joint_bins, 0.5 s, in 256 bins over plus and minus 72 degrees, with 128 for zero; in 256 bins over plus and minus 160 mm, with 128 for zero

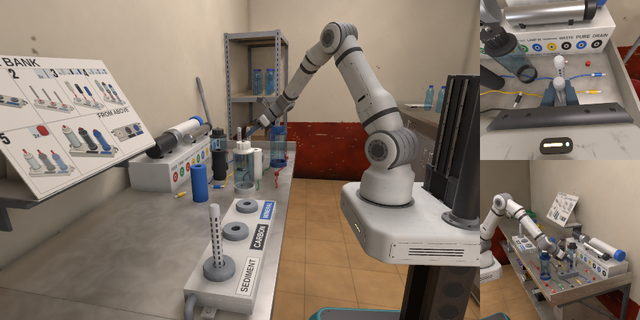R joints 57 30 104 -102 -38 -115, 514 -457 134, 76 -7 -64, -9 -100 0, 18. Torso joints 495. Base. Camera 431 832 413, 9 -95 -30, -100 -9 -3

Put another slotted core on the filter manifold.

126 117 124 111 123 149 0 128 128 128 128
